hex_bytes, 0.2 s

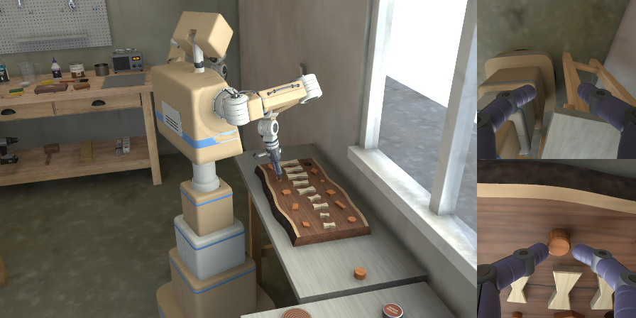R 140 928 1677, 19 98 5, -20 -1 98, 22, tips 0 -15 143, 0 23 146. L -122 830 2196, 0 100 0, 89 0 47, 40, tips 0 29 146, 0 -28 146. Base. Camera 996, -2 45 89, 100 4 0

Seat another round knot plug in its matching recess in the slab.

7FD8047E47F182980BD268007D480F8008008007F78007FC800800800AEF800800800800800800800800800
